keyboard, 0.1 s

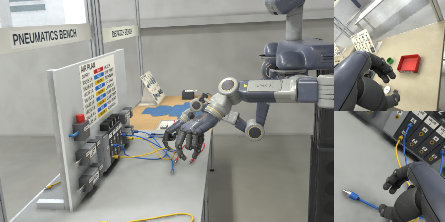R -1 609 1717, -5 99 -12, -100 -4 6, 27, tips 15 26 124, 24 68 126, 6 68 125, -10 40 66, -21 39 59. L 45 406 1069, -18 98 -10, 85 21 48, 27, tips 15 -26 124, 24 -67 125, 6 -68 125, -10 -40 66, -21 -39 60. Base. Camera 1557, -1 24 97, 100 5 0

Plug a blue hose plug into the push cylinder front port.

R> a5 f5 s7 q1
